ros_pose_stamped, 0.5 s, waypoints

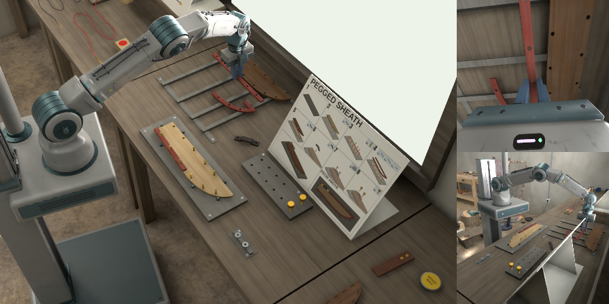R 693 254 858, 0 0 -100, 98 22 0, 15. Base. Camera 128 -1191 2190, 23 62 -75, 94 -35 -1
pose: {position: {x: 0.6929, y: 0.2535, z: 0.8575}, orientation: {x: -0.625, y: -0.781, z: -0.002, w: 0.000}}
gripper: {position: 0.0155}
base: {forward: 0.0000, left: 0.0000, turn_left: 0.000}

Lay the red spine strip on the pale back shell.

pose: {position: {x: 0.5691, y: 0.1174, z: 0.8754}, orientation: {x: -0.625, y: -0.781, z: -0.001, w: 0.001}}
gripper: {position: 0.0004}
